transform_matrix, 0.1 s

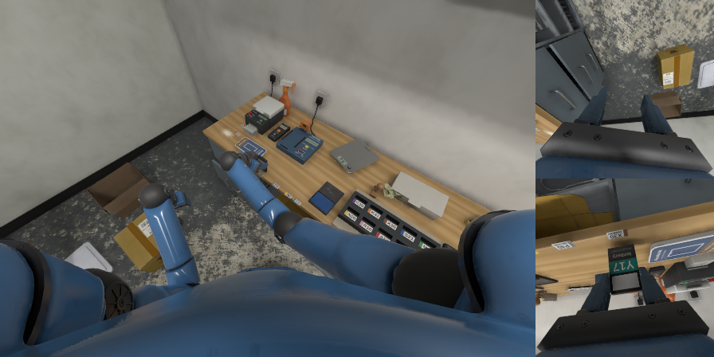R 626 1 86, 50 -50 -71, 71 70 0, 51. L 423 341 79, 28 10 -95, -34 94 0, 59. Base. Camera 100 -4 764, 54 -3 -84, -6 -100 0
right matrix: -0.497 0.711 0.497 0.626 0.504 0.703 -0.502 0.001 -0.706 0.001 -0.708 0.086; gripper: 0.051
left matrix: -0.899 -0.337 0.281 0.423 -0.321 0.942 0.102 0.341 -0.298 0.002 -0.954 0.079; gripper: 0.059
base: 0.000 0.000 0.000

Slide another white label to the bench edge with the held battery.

right matrix: -0.480 0.735 0.479 0.627 0.521 0.678 -0.519 -0.013 -0.706 0.001 -0.708 0.091; gripper: 0.044
left matrix: -0.899 -0.337 0.280 0.423 -0.321 0.942 0.102 0.341 -0.298 0.002 -0.954 0.079
